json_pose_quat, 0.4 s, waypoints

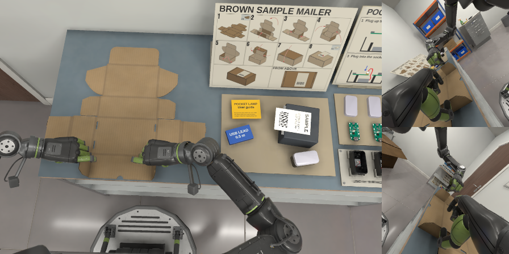R 348 -88 66, 2 39 -92, 2 92 39, 27, tips 15 18 106, 16 77 108, 6 43 74, -10 40 66, -21 39 60. L 349 107 66, 0 -39 -92, 2 92 -39, 26, tips 15 -19 106, 16 -78 107, 6 -43 74, -10 -40 66, -22 -39 60. Base. Camera 164 -228 1014, 31 1 -95, 3 -100 0
{"right": {"position": [0.348, -0.088, 0.066], "rotation": [0.008, 0.011, 0.980, 0.197], "gripper": 0.027, "thumb": [0.015, 0.018, 0.106], "index": [0.016, 0.077, 0.108], "middle": [0.006, 0.043, 0.074], "ring": [-0.010, 0.040, 0.066], "little": [-0.021, 0.039, 0.060]}, "left": {"position": [0.349, 0.107, 0.066], "rotation": [0.004, 0.007, 0.980, -0.201], "gripper": 0.026, "thumb": [0.015, -0.019, 0.106], "index": [0.016, -0.078, 0.107], "middle": [0.006, -0.043, 0.074], "ring": [-0.010, -0.040, 0.066], "little": [-0.022, -0.039, 0.060]}, "base": [0.000, 0.000, 0.000]}

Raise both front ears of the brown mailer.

{"right": {"position": [0.349, -0.047, 0.055], "rotation": [0.005, 0.010, 0.958, 0.286], "gripper": 0.030, "thumb": [0.017, 0.015, 0.107]}, "left": {"position": [0.350, 0.068, 0.056], "rotation": [0.000, 0.007, 0.957, -0.289], "gripper": 0.030, "thumb": [0.014, -0.015, 0.107], "index": [0.016, -0.079, 0.108], "little": [-0.021, -0.039, 0.060]}, "base": [0.000, 0.001, 0.000]}
